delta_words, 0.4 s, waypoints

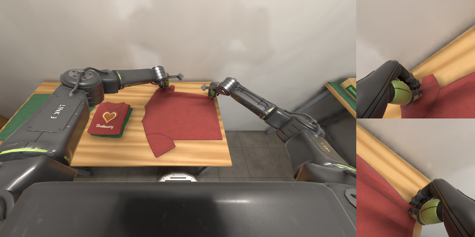R 207 569 521, -1 100 6, 0 -6 100, 0, tips 16 40 124, 23 53 126, 4 50 126, -13 47 121, -28 49 109. L -74 547 577, 0 100 7, 0 7 -100, 0, tips 14 -39 125, 21 -52 126, 4 -51 125, -12 -47 122, -28 -49 109. Base. Head 0 58. Camera 596, 0 85 53, 100 0 0

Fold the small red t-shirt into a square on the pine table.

R left 1 up 9 near 7 tipaway 4t503530485i497483492m501490494r500500500l500500500 L up 24 near 19 tipaway 3t504467484i498520491m500509495r500499500l501500500 B500500500
